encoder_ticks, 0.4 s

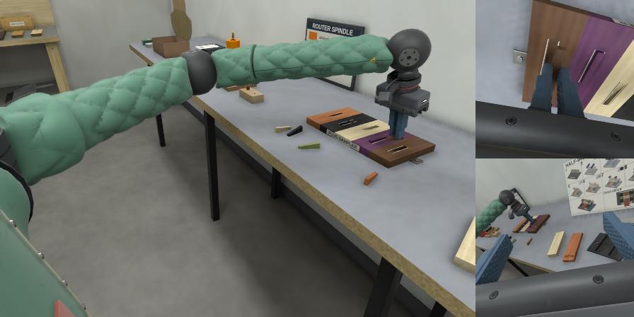R joints 13 46 44 133 -86 74 12, 537 -502 1114, 82 56 -7, 53 -80 -29, 110. L joints 91 30 -81 83 -99 92 -132, 933 110 890, 19 -1 -98, 7 100 0, 8. Torso joints 459. Base. Camera 203 -282 1245, 46 73 -51, 84 -54 -1
2201,2569,2552,3557,1064,2893,2182,110,3078,2394,1129,2993,919,3091,546,8,459,0,0,2048

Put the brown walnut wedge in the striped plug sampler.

2202,2569,2552,3557,1065,2893,2183,110,3069,2374,1122,2961,914,3081,530,0,459,0,0,2048
